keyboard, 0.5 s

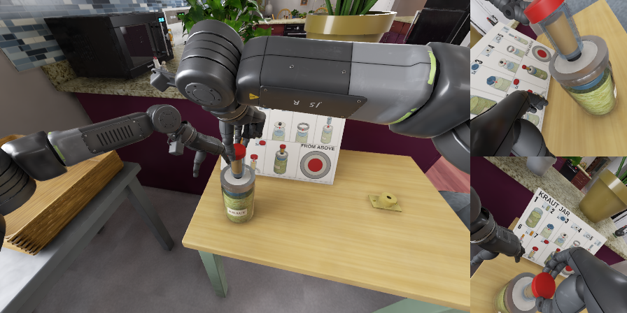R -4 254 323, 0 100 -2, 39 2 92, 36, tips 15 21 124, 24 72 125, 6 71 125, -10 43 56, -22 42 51. L -82 406 411, 0 100 -2, -95 -1 -32, 96, tips 15 12 123, 21 -106 124, 4 -106 125, -13 -106 122, -28 -105 102. Base. Camera 513, -2 65 76, 100 3 0

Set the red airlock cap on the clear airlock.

R> d1 f14 s1 x15
